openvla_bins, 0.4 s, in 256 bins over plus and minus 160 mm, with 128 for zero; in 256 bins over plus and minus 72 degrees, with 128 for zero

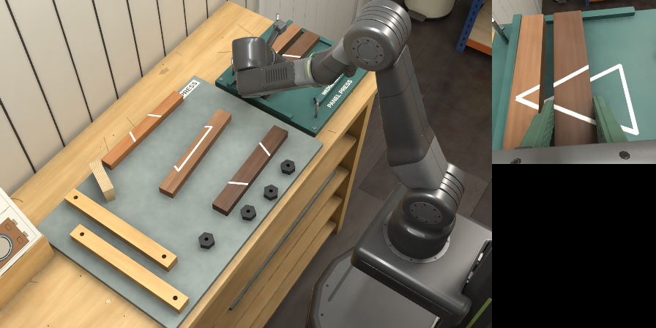R 97 -259 1592, 40 -3 92, 81 47 -34, 42. Base. Camera 1175, 0 -59 -81

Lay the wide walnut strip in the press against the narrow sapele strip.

128 128 128 128 128 128 122 128 128 128
